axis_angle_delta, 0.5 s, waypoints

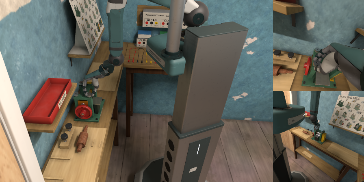R 194 476 169, -26 27 -93, 72 70 0, 14, tips 8 32 123, 26 58 126, 8 63 125. Base. Camera -797 646 890, 75 -33 -58, -38 -92 2

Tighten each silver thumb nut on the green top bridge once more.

position: 0.2 -0.2 -0.1; rotation: 0.24 0.56 -0.79 1.5; gripper: 2.1; thumb: 0.0 -0.5 0.0; index: 0.0 0.4 0.0; middle: 0.0 0.4 0.0
base: 0.0 0.0 0.0
